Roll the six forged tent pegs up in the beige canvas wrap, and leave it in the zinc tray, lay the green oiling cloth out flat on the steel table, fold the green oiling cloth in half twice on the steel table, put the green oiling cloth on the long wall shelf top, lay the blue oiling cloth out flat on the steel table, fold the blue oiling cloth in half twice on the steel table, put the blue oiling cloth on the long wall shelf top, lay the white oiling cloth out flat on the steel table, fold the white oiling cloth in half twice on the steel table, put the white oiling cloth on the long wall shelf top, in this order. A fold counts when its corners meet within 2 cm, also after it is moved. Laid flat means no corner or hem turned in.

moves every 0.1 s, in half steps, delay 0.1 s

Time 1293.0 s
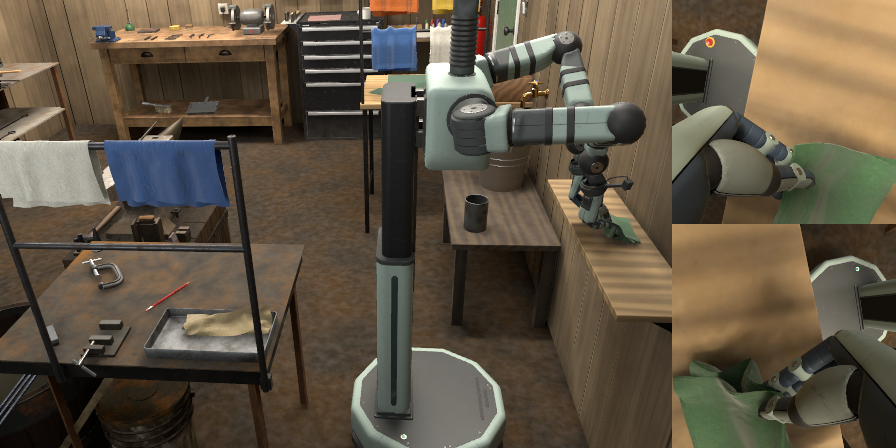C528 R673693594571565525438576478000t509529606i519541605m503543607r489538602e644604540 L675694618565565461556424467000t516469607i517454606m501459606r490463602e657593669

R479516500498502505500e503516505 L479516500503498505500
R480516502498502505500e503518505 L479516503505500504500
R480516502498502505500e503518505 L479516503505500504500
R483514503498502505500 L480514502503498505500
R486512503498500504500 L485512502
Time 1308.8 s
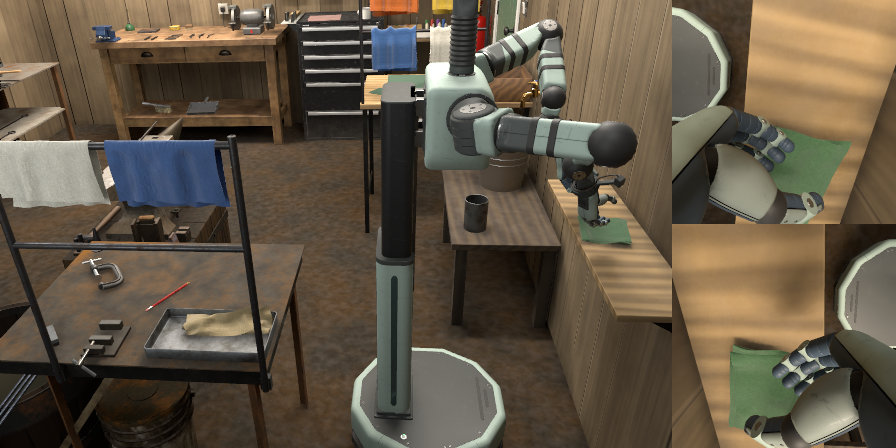C528 R670677583583534544470594484039t513513604i518564605m503565605r490566602e627604512 L673677628576534445528406480041t513487605i517434605m503434605r489433603e651588694

hold
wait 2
R497498502 L497500499
L496500498
hold
R498500501
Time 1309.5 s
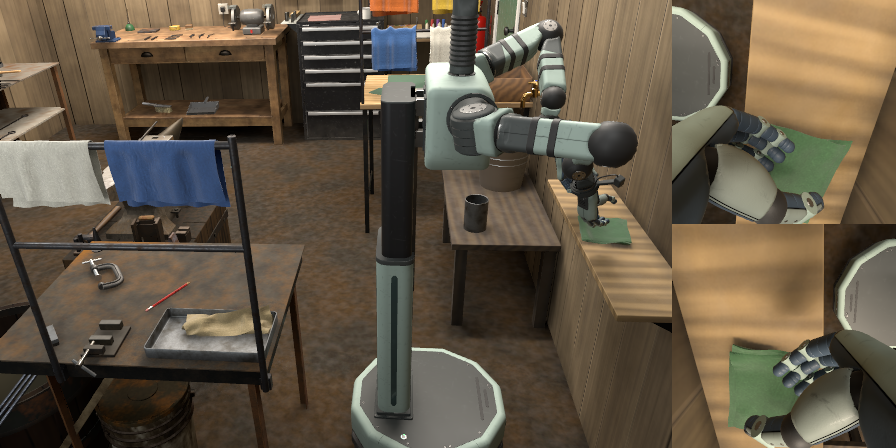C528 R669677584583534544470594484040t513513605i518566605m503566605r490566602e627604513 L673677628576534445528406480041t513487605i517434605m503434605r489433603e651588693

hold
Ri500499500
R502498503499502503500 L498498501
R507498505498504505500t500501500r500499500
R518500508496506509500t500503500i500499500m500499500r500498500
R528502514493508516500t500501500m500499500r500499500
R538506518489512522500t499502500i500497500m500497500r500497500
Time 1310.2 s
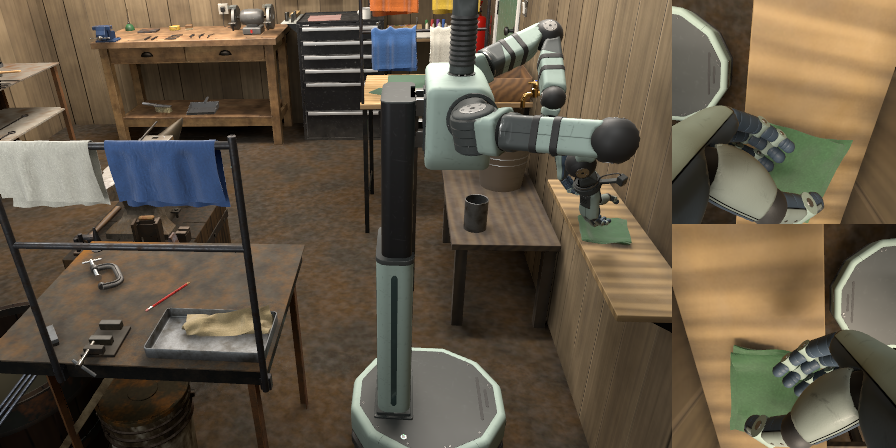C528 R672678584583538542466593483039t513514605i518565605m503565605r490565602e630602516 L673677628576534445528406480041t513487605i517434605m503434605r489433603e651588693

R540510519489514525500t500508499i500495500m500498500r500496500
R538516518490516527500t500501500i500499500m500500501r500499500
R535520517488516527500t500502500i500498500m500497500r500498500
R531524515488516527500t500503499i500497499m500498499r500497500
R527528512490516527500t501512498i500492499m500497499r500496500
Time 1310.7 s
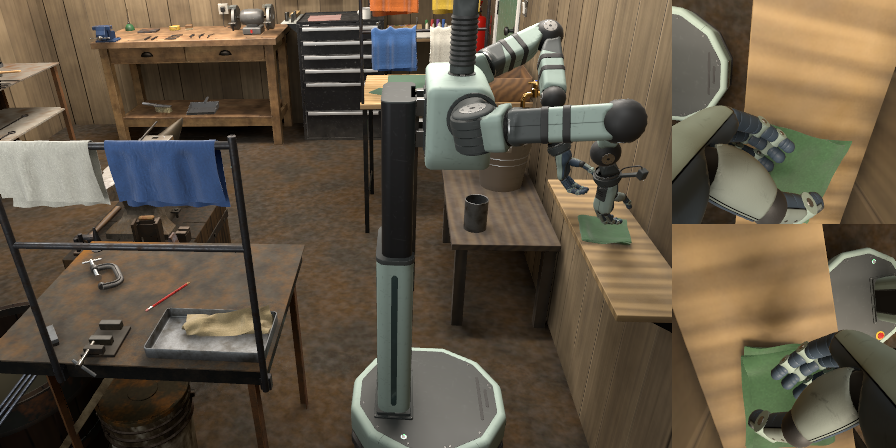C528 R682682588576560527443580481032t513518605i518562605m503563606r490562602e640599533 L673677628576534445528406480041t513487605i517434605m503434605r489433603e651588693

R522538511491516526500t500501500i500499500m500498500r500499500
R519548510492516527500t500501500i500500501m500499500r500498500
R515544506495514524500t500506499i500497500m500497500r500499500
R509534504495512516500t500498500i500499500m500499500
R503522501498506508500i500501500m500498501
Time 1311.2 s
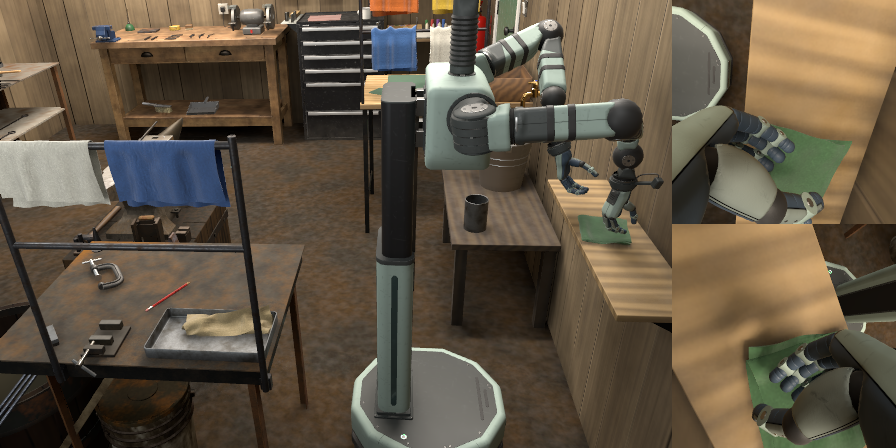C528 R688694591560579511422561486018t513526603i518556605m503559605r490558602e647606552 L673677628576534445528406480041t513487605i517434605m503434605r489433603e651588693

R497514499499502503500t499495501
R496510498m500499500
hold
R499502498
R498500497
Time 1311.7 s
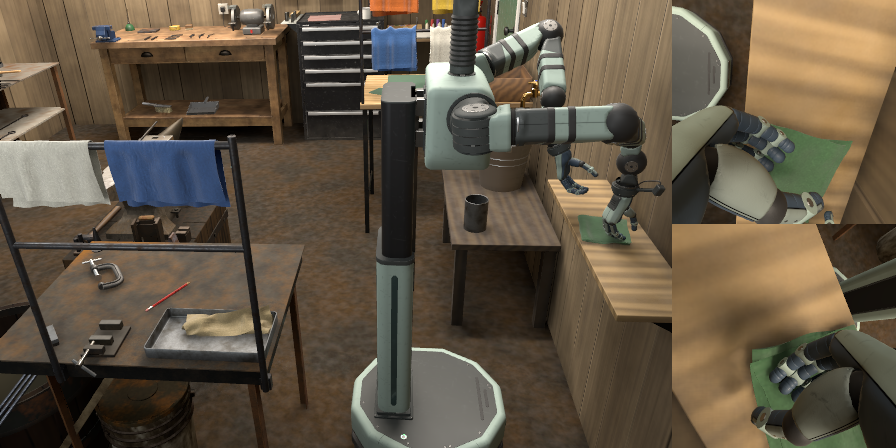C528 R688698591558581509420559487024t512521604i518558605m503557605r490558602e647608553 L673677628576534445528406480041t513487605i517434605m503434605r489433603e651588693

R495500496
R494500494
R494498494
R493498492
R495498491
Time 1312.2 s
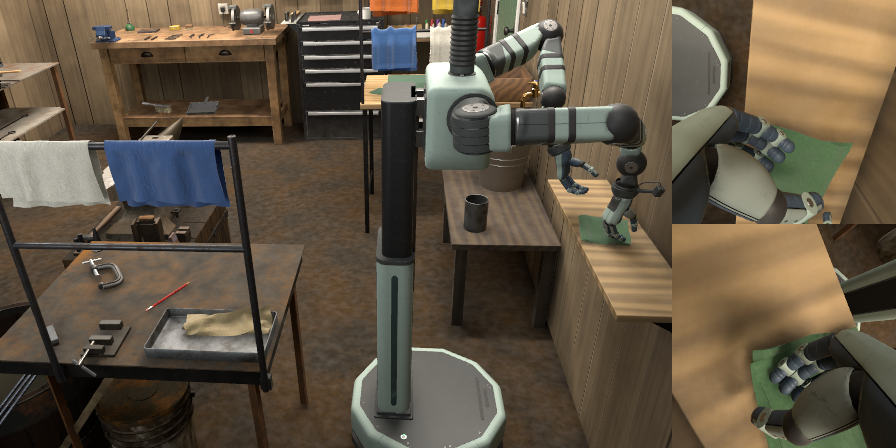C528 R688698590558581509420559487024t512521604i518557605m503557605r490558602e647608552 L673677628576534445528406480041t513487605i517434605m503434605r489433603e651588693

R495500491
hold
R495498496
hold
hold
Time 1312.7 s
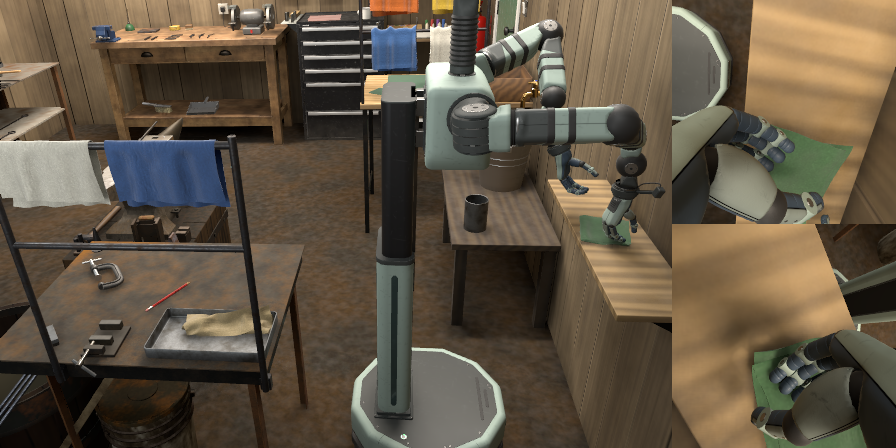C528 R687698589558581509420559487024t512521604i518557605m503557605r490558602e647608550 L673677628576534445528406480041t513487605i517434605m503434605r489433603e651588693

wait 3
R496500498
hold
hold
R497498499
hold
hold
R497496499
R497494499
R497490499
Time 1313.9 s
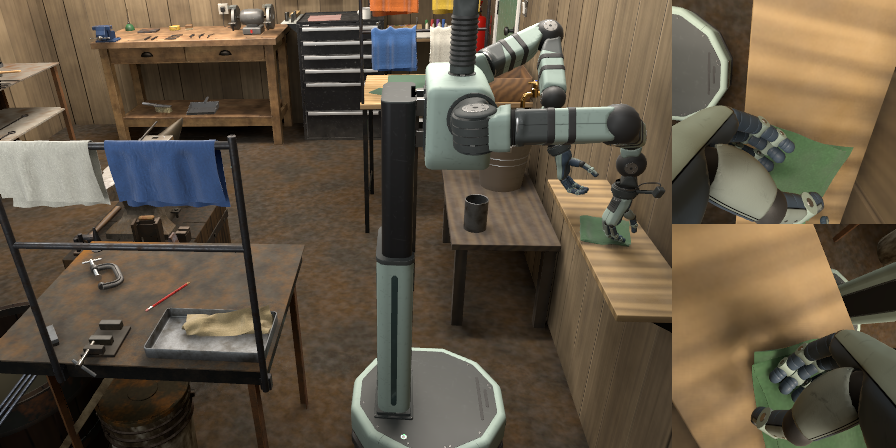C528 R687697588558581509420559487024t512521604i518558605m503557605r490558602e647608550 L673677628576534445528406480041t513487605i517434605m503434605r489433603e651588693

R495488498
R495486498
R496484498504500500500
R497484495513500499500
R497486486521500497500
